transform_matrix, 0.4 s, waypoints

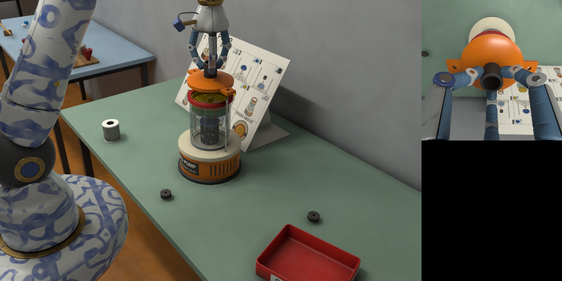R 522 172 307, 0 0 -100, 36 93 0, 29, tips 0 -22 147, 19 11 147, -20 11 147. Base. Camera 85 -644 665, 40 75 -53, 88 -47 0
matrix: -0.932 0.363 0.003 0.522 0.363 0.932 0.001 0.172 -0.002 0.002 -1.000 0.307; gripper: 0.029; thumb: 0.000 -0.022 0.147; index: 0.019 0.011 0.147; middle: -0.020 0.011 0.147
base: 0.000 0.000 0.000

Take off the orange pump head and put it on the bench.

matrix: -0.934 0.357 0.004 0.507 0.357 0.934 -0.004 0.238 -0.005 -0.002 -1.000 0.328; gripper: 0.014; thumb: 0.000 -0.009 0.141; index: 0.002 0.000 0.138; middle: -0.004 0.001 0.137
